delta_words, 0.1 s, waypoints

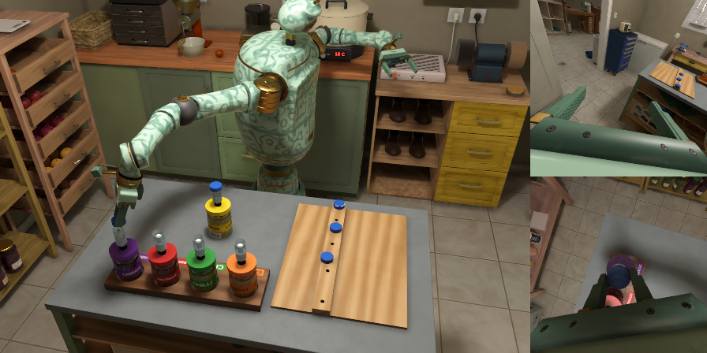R -445 882 1063, -37 92 -11, -31 -1 95, 38. L 559 859 1960, 27 34 -90, -96 -1 -29, 110. Base. Camera 1125, -2 58 82, 100 3 0

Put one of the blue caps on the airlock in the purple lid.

R left 5 down 8 near 3 tipaway 0 close 38 L right 0 B501500500
